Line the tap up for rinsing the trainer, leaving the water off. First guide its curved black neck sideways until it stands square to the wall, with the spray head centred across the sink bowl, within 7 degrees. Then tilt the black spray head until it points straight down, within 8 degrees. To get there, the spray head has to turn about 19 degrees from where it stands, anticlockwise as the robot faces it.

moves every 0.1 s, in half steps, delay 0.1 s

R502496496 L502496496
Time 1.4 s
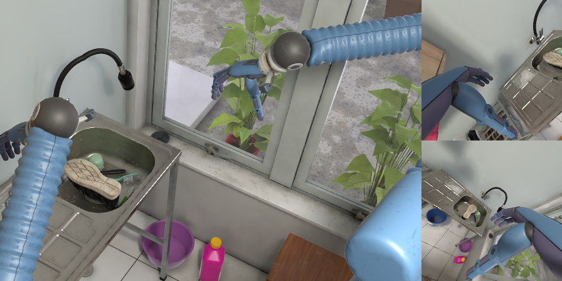C544 R548732529500600500417500556116t515473639i523611642m506611642r489611637e691664530 L431741469500600500583500444116t515527639i523389642m506389642r489389637e443744346

R494498504t500503501i500496500m500496500r500496500
R484498515t500506502i500493500m500493500r500493500
R467500533499502502500t500509502i500490500m500490500r500490500 L499498497
R450502550498502504500t500510501i500490500m500490500r500490500
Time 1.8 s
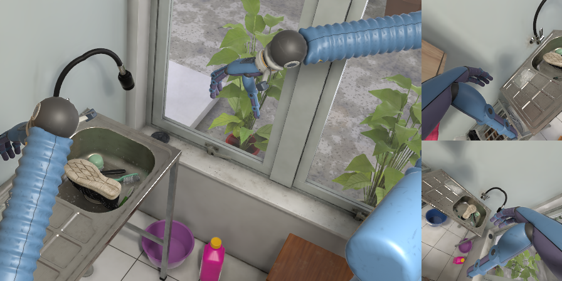C544 R545732533500600499417500556109t515479641i523603642m506604642r489604637e687663531 L431740469500600500583500444116t515527639i523389642m506389642r489389637e443744346

R437504563498504504500t500509503i500490500m500489500r500489500
R431506572496504505500t500509501i500490500m500489500r500489500
R429506573496504505500t500511500i500489500m500489500r500489500
R430504574497506507500t500512500i500489500m500489500r500490500
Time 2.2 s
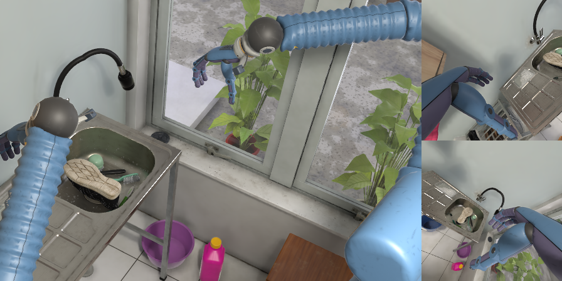C544 R530734548497600496419500559082t515492643i523590642m506590642r490590637e673662535 L431741470500600500583500444116t515527639i523389642m506389642r489389637e443744346

R430504574497506507500t500505500i500489500m500489500r500490500
R430504574496506509500t500504500i500489500m500489500r500489500
R430504574496508509500i500489500m500490500r500489500
R430504575494508508500t500506499i500495500m500495500r500494500
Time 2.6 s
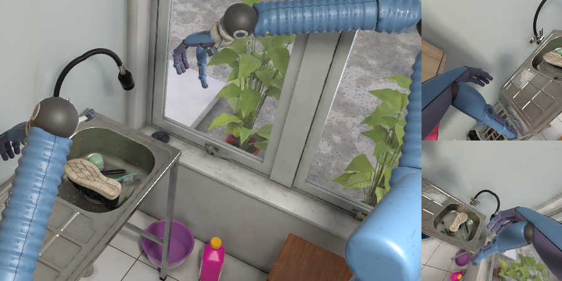C544 R514736565492599492422499563062t515498643i523575642m506576642r490576637e659663540 L431741470500600500583500444116t515527639i523389642m506389642r489389637e443744346

R428504574493508510500t500506501i500495500m500495500r500495500
R430506574493510510500t499507501i500496500m500496500r500496500
R433504573492510512500t500509501r500497500
R432504574492510512500t500501500i500499500m500499500
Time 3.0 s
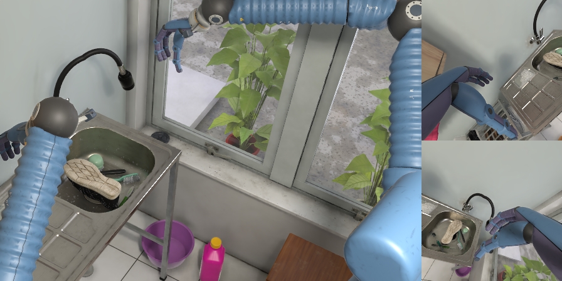C544 R498738582485598487426498568048t515507644i523570642m506570642r490571637e643668544 L431741470500600500583500444116t515527639i523389642m506389642r489389637e443744346

R432504574491512514500t500511502i499493499m500496499
R432506570491512515500t500501500i500501500m500499500
R432508570489514515500t500504500i500501500m500501500
R433508568489516515500t500503500i500500499m501500500
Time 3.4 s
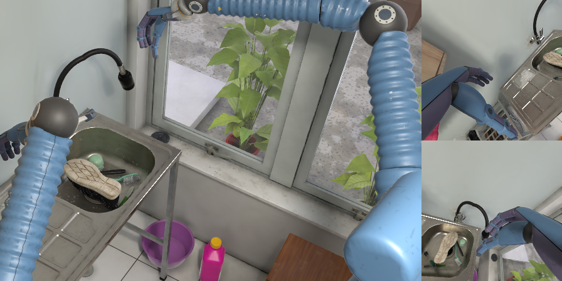C544 R482740598475595480433498574043t515511644i523569642m506569642r490571637e628676549 L431741470500600500583500444116t515527639i523389642m506389642r489389637e443744346

R435510564488516516500t500502500i500501500m500501500
R438512562487516518500
R439518555484518519500
R440526547484520521500
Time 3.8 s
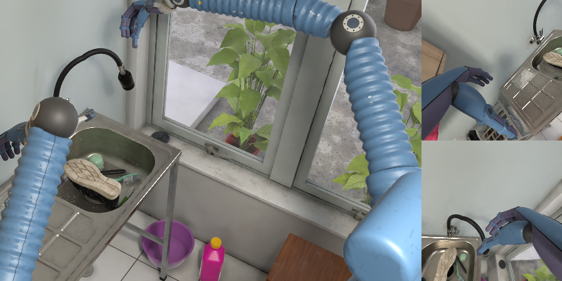C544 R467744612461588474443499582041t515513644i523569642m506570642r490571637e613687551 L431741470500600500583500444116t515527639i523389642m506389642r489389637e443744346

R442540530487516518500
R443554513492512512500
R451554497497506507500
R467542487
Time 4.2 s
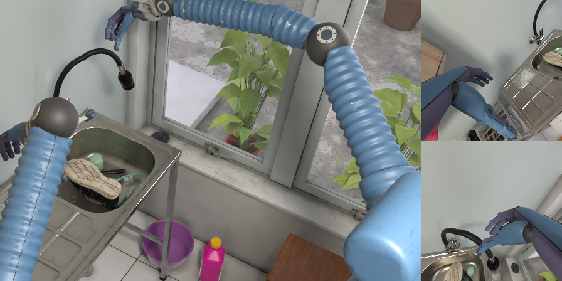C544 R455755616451582471450500586041t515513644i523570642m506570642r490571637e601696552 L431741470500600500583500444116t515527639i523389642m506389642r489389637e443744346

R483524485
R492512489500502500500
R496502494
R500498496
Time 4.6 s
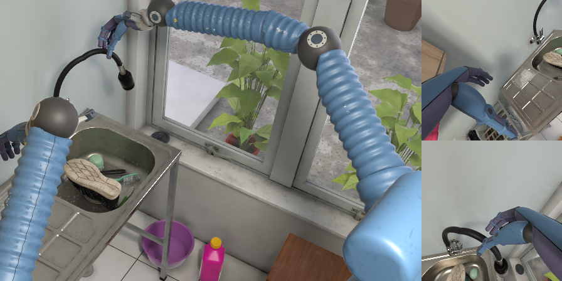C544 R452760615450582471451500587041t515513644i523570642m506570642r490571637e599698551 L431740469500600500583500444116t515527639i523389642m506389642r489389637e443744346

hold
hold
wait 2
R503494495
R503492493
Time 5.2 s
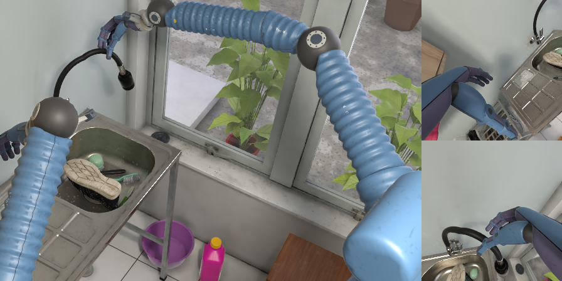C544 R452760615450582472451500587041t515513644i523570642m506570642r490571637e599698551 L431741469500600500583500444116t515527639i523389642m506389642r489389637e443744346

R503490493
hold
hold
hold
R499498493t500502500i500498500m500498500r500498500
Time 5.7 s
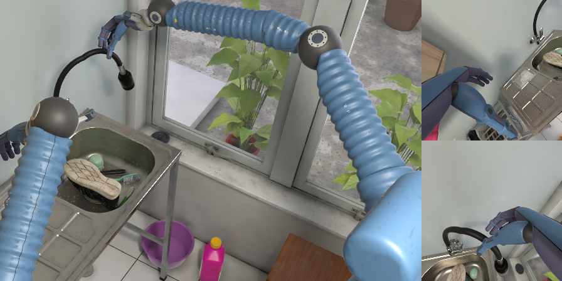C544 R452759614450582472451500587041t515513644i523570642m506570642r490571637e599697551 L431741470500600500583500444116t515527639i523389642m506389642r489389637e443744346

R500500491t500505500i500495500m500494500r500494500
R500500491t500509500i500491500m500491500r500491500
R499498493t500511500i500490500m500490500r500489500
R499498493t500511500i500489500m500490500r500489500
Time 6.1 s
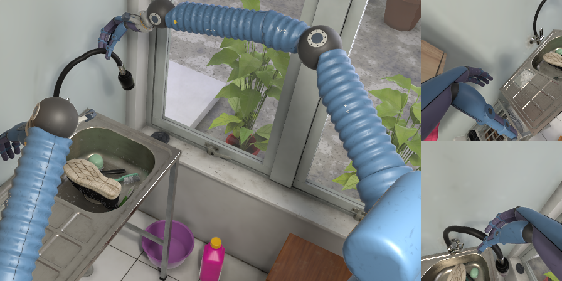C544 R451760614450582472451500587024t515522644i523561642m506561642r490561638e599697551 L431741470500600500583500444116t515527639i523389642m506389642r489389637e443744346

R499500493t500504500i500498499m500499499r500495500
Rt501516500i499494497m500498498r500497499
R500500491t502534497i498486493m500494496r500495498
R504500482498506499500t503546492i497480491m500489496r500493497e491498496
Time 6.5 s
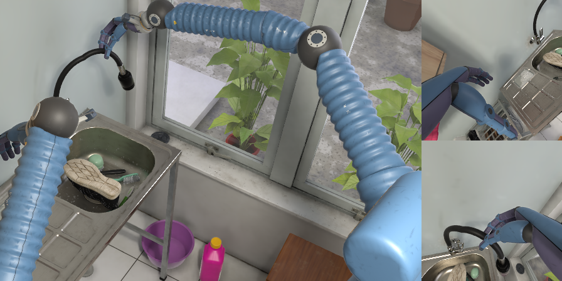C544 R451760613450582472451500587015t515527645i523557641m506558641r489558638e599697551 L431741470500600500583500444116t515527639i523389642m506389642r489389637e443744346

R508500473496514498500i497479490m500489495e493476488
R517500453495524497500t504542491i496476489m499486494r501490496e492442474
R523500436493532497500e499432469
R521500426491534496500m499485494e504452478
